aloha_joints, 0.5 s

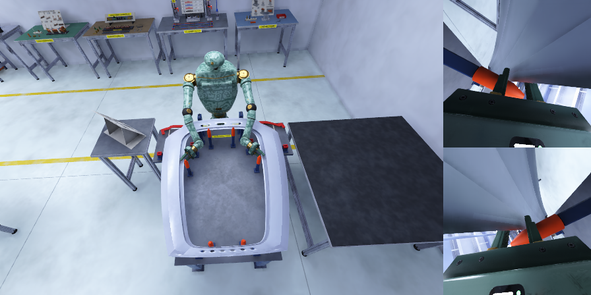R joints 74 11 -120 36 26 -82 -100, 723 -326 207, 77 -64 -6, 16 28 -95, 33. L joints 74 13 -118 37 20 -78 -100, 729 333 205, 80 60 -6, -14 29 95, 33. Torso joints 355. Base. Camera 1569 7 1481, -60 0 -80, 5 100 -4
[1.288, 0.221, -2.053, 0.646, 0.355, -1.356, -1.753, 0.30, 1.298, 0.184, -2.088, 0.635, 0.454, -1.428, -1.740, 0.30, 0.355, 0.000, 0.000, 0.000]

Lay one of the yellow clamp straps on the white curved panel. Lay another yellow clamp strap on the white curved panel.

[1.320, 0.354, -2.013, 1.035, 0.428, -1.663, -1.629, 0.30, 1.349, 0.309, -2.064, 1.018, 0.537, -1.726, -1.595, 0.30, 0.354, 0.000, 0.000, 0.000]
